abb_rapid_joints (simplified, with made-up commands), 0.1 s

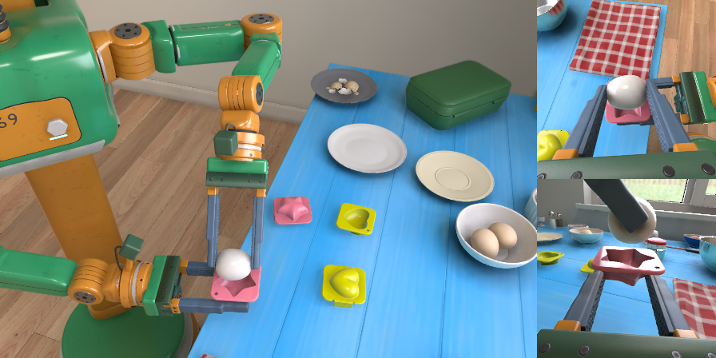R joints 40 -3 -74 60 -139 -12 -2, 434 215 85, 49 87 1, 87 -49 -2, 46. L joints 81 84 -77 124 -98 50 14, 426 208 152, 61 -35 -71, -49 -87 0, 47. Torso joints 705. Camera 786 83 656, -66 32 -68, 44 90 0
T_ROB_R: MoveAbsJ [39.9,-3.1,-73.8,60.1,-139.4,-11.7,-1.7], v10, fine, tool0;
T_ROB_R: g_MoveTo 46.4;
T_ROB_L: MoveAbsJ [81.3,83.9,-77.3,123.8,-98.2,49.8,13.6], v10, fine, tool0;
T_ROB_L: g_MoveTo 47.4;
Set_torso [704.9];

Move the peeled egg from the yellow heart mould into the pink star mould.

T_ROB_R: g_MoveTo 36.7;
T_ROB_L: MoveAbsJ [80.7,84.0,-77.6,123.9,-98.8,49.0,13.7], v30, fine, tool0;
T_ROB_L: g_MoveTo 47.1;
